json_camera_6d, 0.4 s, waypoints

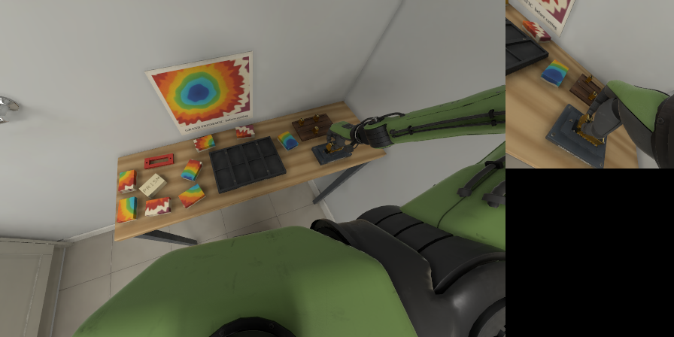R 320 -99 684, 8 42 90, -33 -84 42, 7, tips 15 31 124, 16 61 125, 7 45 63, -10 42 56. Base. Head -11 63. Camera 643, 0 -46 -89
{"arm": {"position": [0.320, -0.099, 0.684], "rotation": [-0.941, 0.329, -0.073, -0.329, -0.844, 0.423], "gripper": 0.007, "thumb": [0.015, 0.031, 0.124], "index": [0.016, 0.061, 0.125], "middle": [0.007, 0.045, 0.063], "ring": [-0.010, 0.042, 0.056]}, "base": [0.000, 0.000, 0.000], "head": [-0.190, 1.095]}

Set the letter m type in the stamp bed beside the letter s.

{"arm": {"position": [0.320, -0.088, 0.705], "rotation": [-0.941, 0.330, -0.073, -0.329, -0.844, 0.424], "gripper": 0.000, "thumb": [0.017, 0.043, 0.121], "index": [0.017, 0.050, 0.122], "middle": [0.007, 0.045, 0.062], "ring": [-0.011, 0.043, 0.056]}, "base": [0.000, 0.000, 0.000], "head": [-0.190, 1.095]}
